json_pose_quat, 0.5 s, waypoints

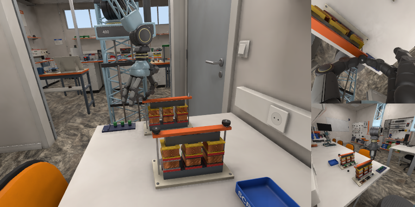R 460 133 191, 2 -3 -100, 59 -81 3, 17, tips 0 -23 158, 30 95 176, 0 17 161, -30 95 176. Camera 1231 133 430, -94 7 -34, 9 99 -6
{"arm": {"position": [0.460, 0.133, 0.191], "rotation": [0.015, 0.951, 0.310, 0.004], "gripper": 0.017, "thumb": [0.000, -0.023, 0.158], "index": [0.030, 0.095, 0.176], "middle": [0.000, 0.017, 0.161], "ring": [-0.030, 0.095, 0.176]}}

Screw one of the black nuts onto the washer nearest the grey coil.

{"arm": {"position": [0.459, 0.133, 0.191], "rotation": [0.014, 0.989, -0.147, -0.002], "gripper": 0.002, "thumb": [0.000, -0.015, 0.154], "index": [0.030, 0.094, 0.177], "middle": [0.000, 0.004, 0.155], "ring": [-0.030, 0.094, 0.177]}}
